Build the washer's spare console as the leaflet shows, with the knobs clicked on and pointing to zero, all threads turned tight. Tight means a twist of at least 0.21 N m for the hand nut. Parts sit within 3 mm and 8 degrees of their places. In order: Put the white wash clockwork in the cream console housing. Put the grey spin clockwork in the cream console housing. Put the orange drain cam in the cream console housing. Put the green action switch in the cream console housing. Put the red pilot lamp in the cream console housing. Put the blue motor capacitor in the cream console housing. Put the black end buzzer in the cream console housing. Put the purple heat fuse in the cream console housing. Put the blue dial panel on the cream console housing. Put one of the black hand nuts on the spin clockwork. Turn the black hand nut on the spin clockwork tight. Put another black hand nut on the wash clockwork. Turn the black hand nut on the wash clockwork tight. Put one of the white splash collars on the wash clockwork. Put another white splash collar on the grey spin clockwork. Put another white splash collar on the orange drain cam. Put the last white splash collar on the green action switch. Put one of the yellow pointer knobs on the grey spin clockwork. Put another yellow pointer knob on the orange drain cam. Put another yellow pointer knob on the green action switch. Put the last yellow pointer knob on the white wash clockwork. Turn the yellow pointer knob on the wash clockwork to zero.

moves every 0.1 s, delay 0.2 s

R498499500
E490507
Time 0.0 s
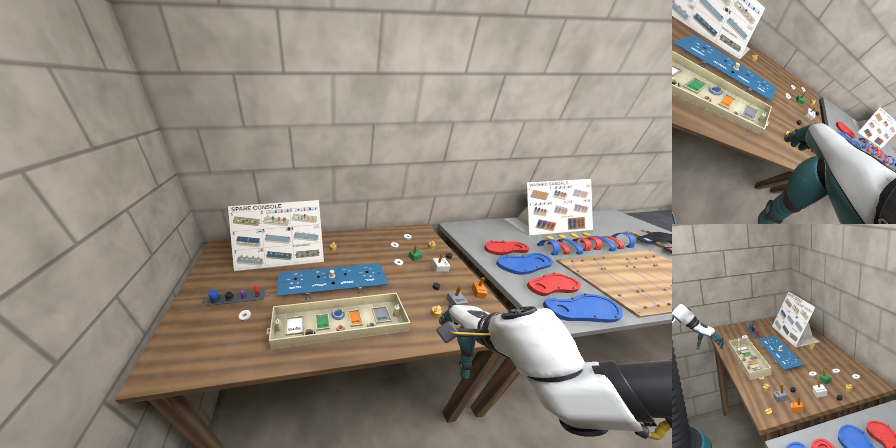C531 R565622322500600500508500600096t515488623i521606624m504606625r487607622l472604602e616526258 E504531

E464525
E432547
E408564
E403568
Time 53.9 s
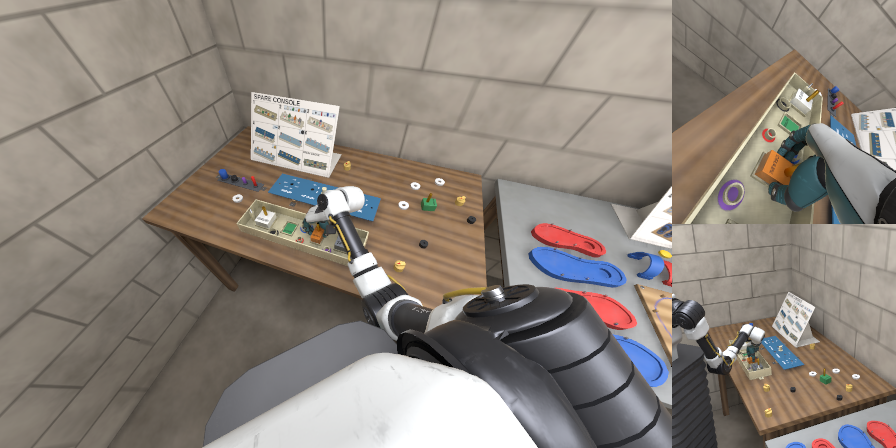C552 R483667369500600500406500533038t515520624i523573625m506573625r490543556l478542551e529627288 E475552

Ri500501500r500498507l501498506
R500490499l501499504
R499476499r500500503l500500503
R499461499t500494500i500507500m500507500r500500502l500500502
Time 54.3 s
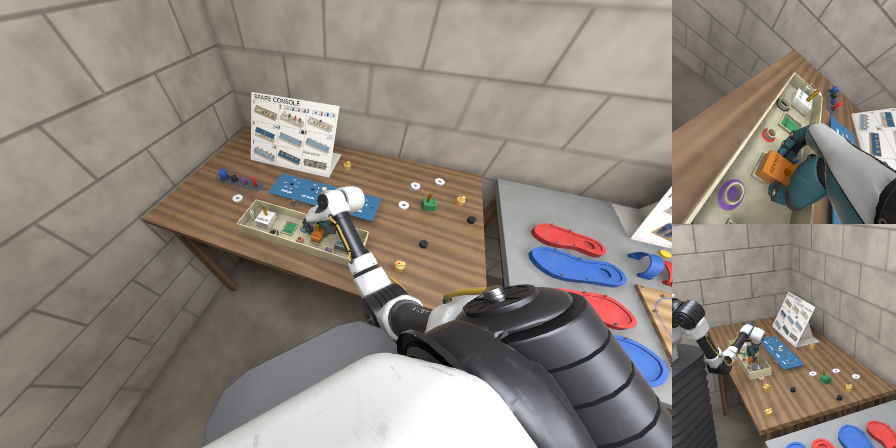C552 R483667369500600500406500533039t515519624i523573625m506574625r490541562l478540556e529627288 E475552

R500450499r500500502
R511451503500504499500m500505500
R527462509500509499500r500500501l501500501
R542477514499514500500r500500501
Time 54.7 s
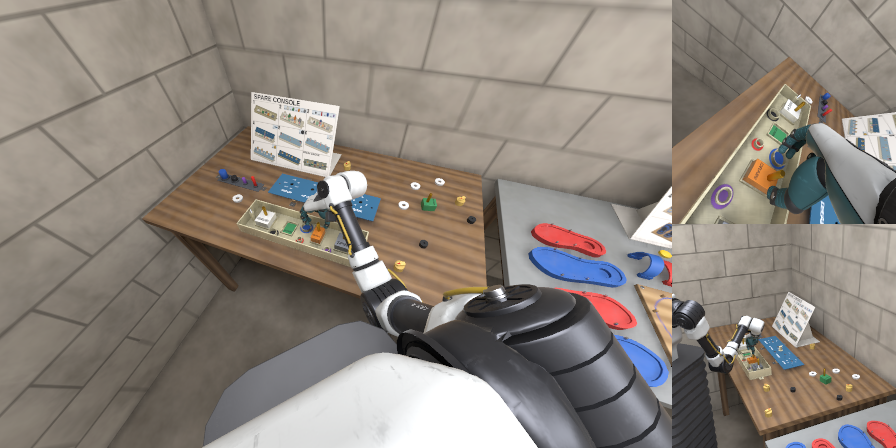C552 R484650370500600501406499534050t515515624i523580625m506580625r490541565l478540558e528626291 E475552

R550490516499517500500l500499501
R553497518500518500500
R552498518501518500500
R552498518500519500500
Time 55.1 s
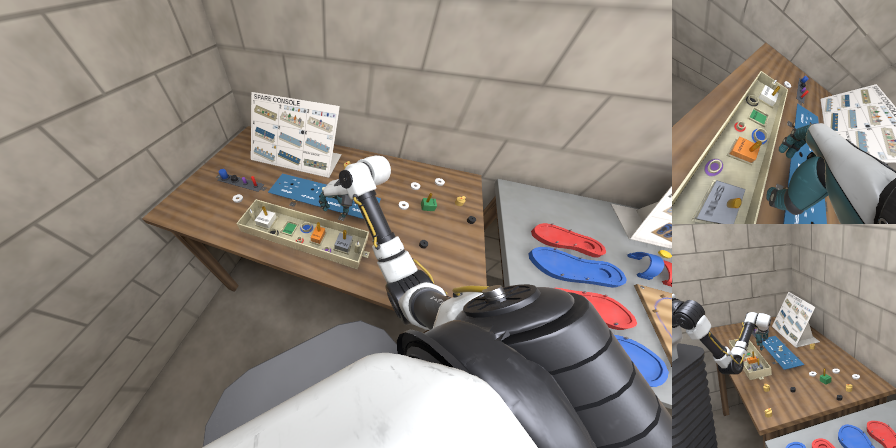C552 R502642376500600500415500553052t515514624i523580625m506580625r490541566l479539559e542624295 E475552

R553498517500519500500
R553498518500519500500
R552498518501518500500
R552498518501518499500
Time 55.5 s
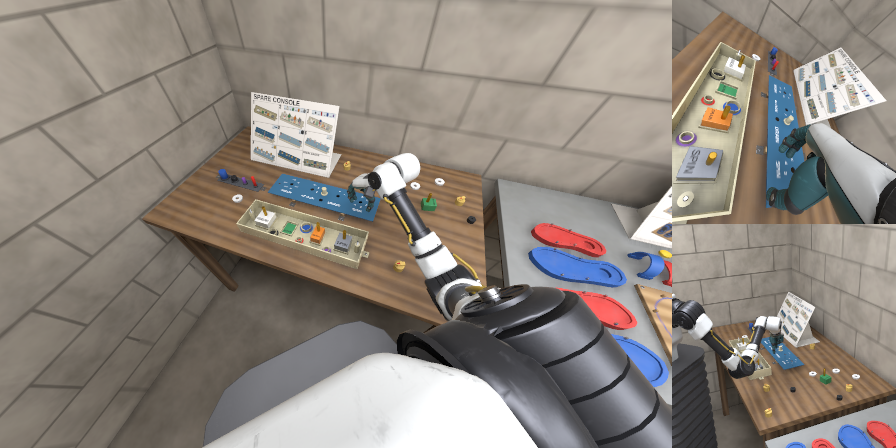C552 R524642384500600500432500574052t515514624i523580625m506580625r490540566l478539560e564619296 E475552

R553498518500518499500
R553498518500519500500
R552498518500519500500
R552499518500518499500
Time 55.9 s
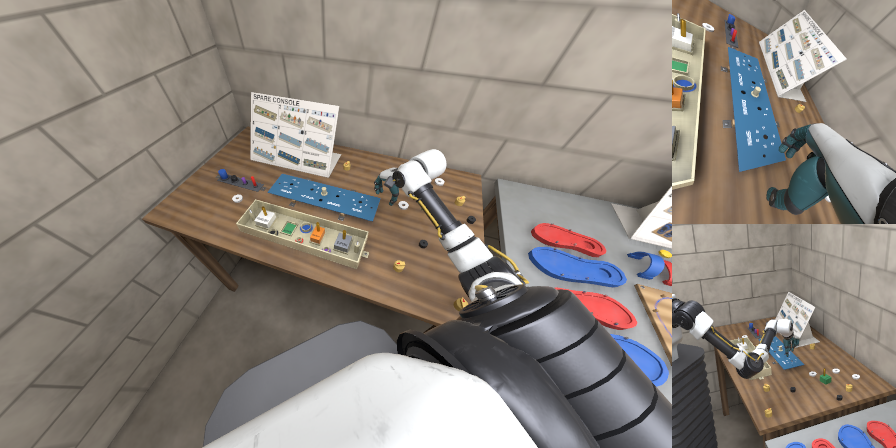C552 R543642391500600500451500587052t515514624i523580625m506580625r490540566l478539560e579611296 E475552

R552498518501518499500
R552498517501518499500
R553498518500519500500
R551498518500518500500
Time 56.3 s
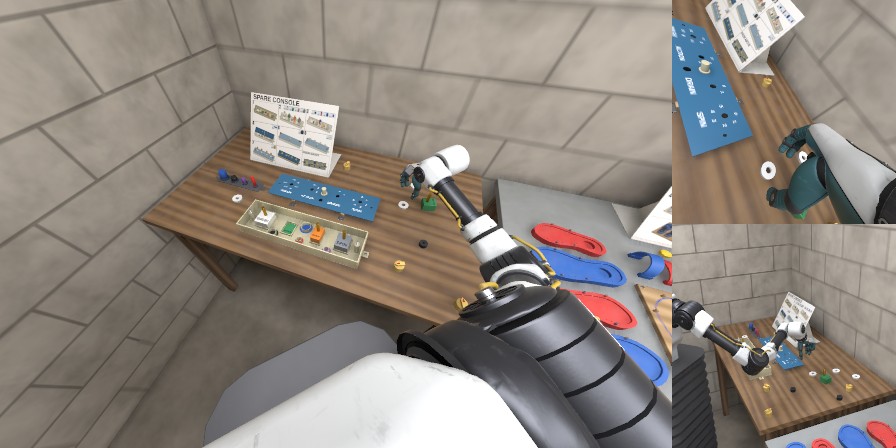C552 R568642400500600500479500598052t515514624i523580625m506580625r490540566l478539560e587603297 E475552

R550499517501518499500
R541506514501515499500
R525516508500509499500
R511518503500504499500
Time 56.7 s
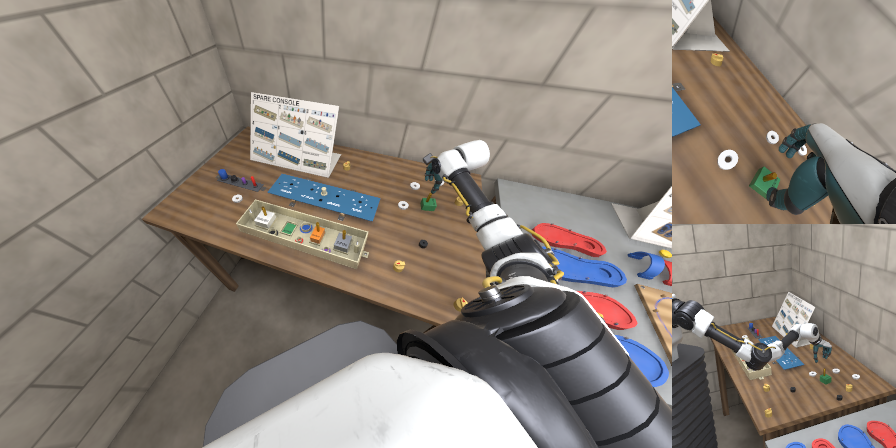C552 R590642408500600500505500600052t515514624i523580625m506580625r490540566l478539560e588599302 E475552

R502509500
R499501499
hold
hold
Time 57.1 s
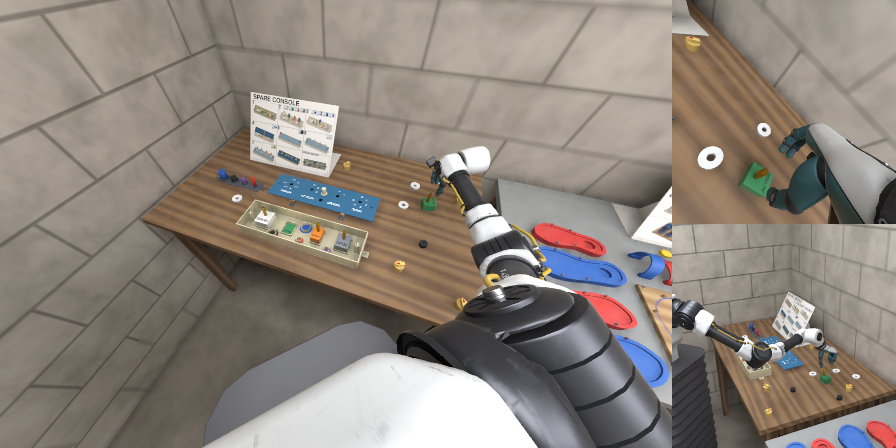C552 R595648409500600500511500599052t515514624i523580625m506580625r490540566l478539560e584600305 E475552

hold
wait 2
R499512498
R500526497
R499535497
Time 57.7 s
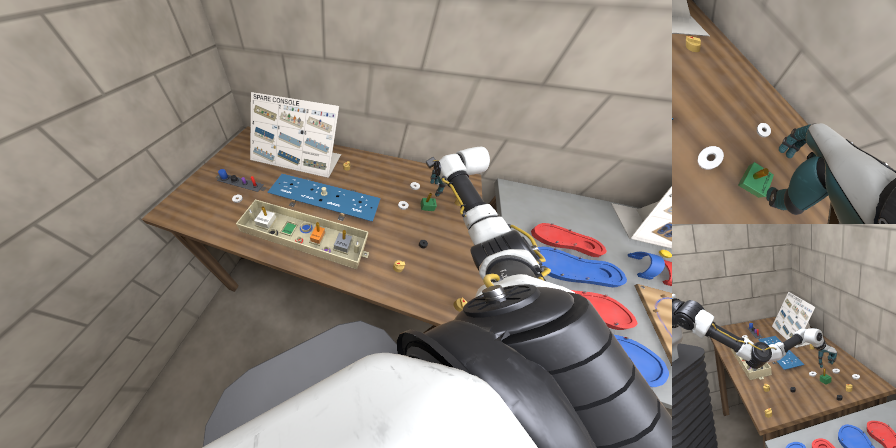C552 R595649410500600500511500599052t515514624i523580625m506580625r490540566l478539560e583600305 E475552

R499534498501501500500t500505500i500495500m500495500
R499529498
R499522498t500505500i500495500m500495500
R499511498t500504500i500496500m500495500
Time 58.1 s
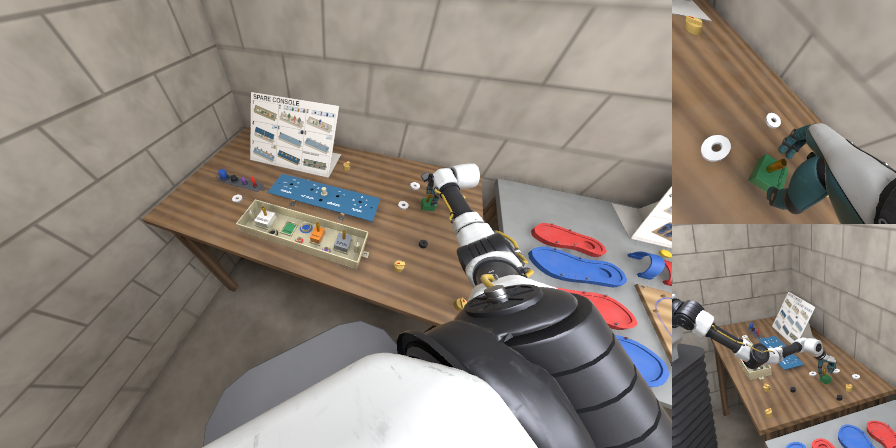C552 R595663409500600500512500599047t515516624i523578625m506578625r490540566l478539560e578604306 E475552

Rt500504500i500496500m500495500
Rt500499500i500496500m500499500
Rt500503499i500499500m500498499
Rt501510498i500498499m500496498r500500498l501501498
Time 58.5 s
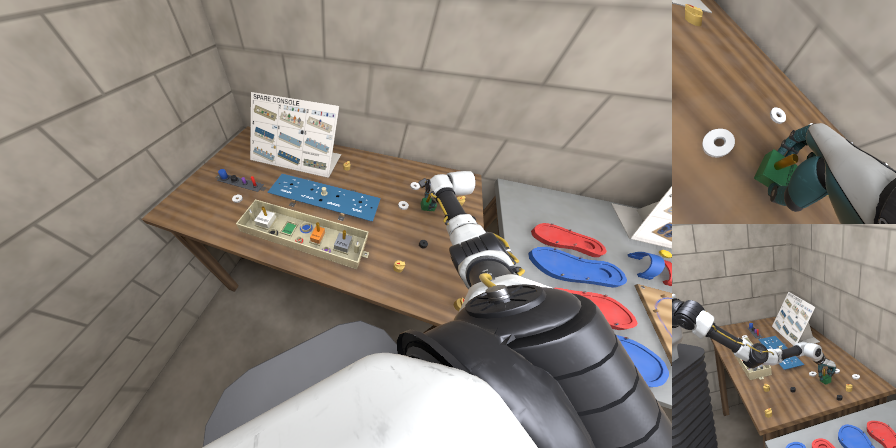C552 R595668409500600500512500599040t515519625i524574625m506573626r490540566l478539560e575605307 E475552

Rt501517497i499495499m500493498r500500497
Rt501518497i499493499m500492498l501501497
Ri499492499m500491498r500500497
Rr500500497l500500498
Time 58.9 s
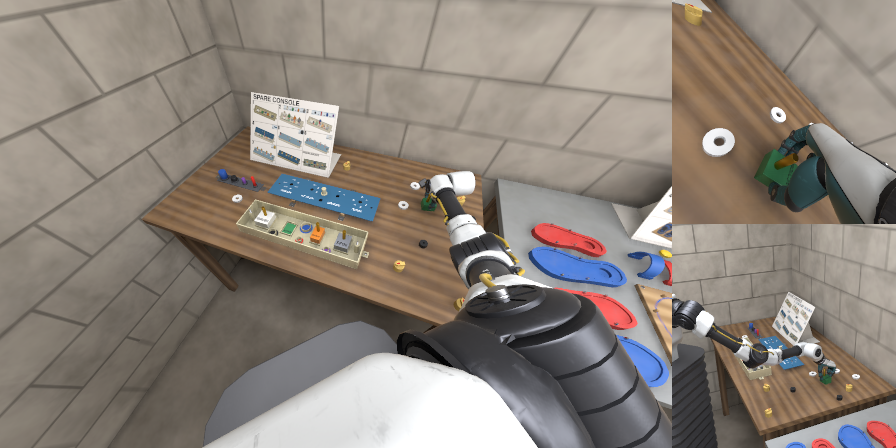C552 R595668409500600500512500599038t515520624i524573625m506573625r490541564l479539558e575605307 E475552

Rm499490497r500500497l500500498
R499496498t501517496r500500497l500500498
R499487499
R499474499r500501497l500501498
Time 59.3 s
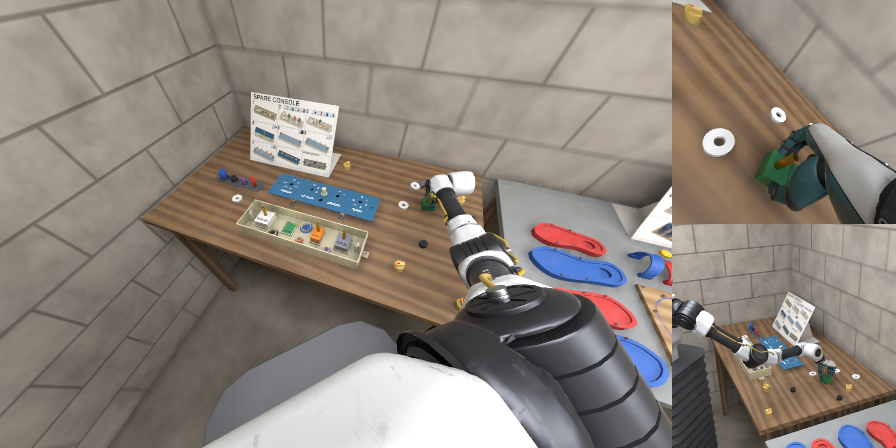C552 R595668409500600500512500599037t515521624i523573625m506573625r490540560l479540555e575605307 E475552

R500461499
R498455497
R490451494500503500500r500501498l500501498
R479454488499508500500
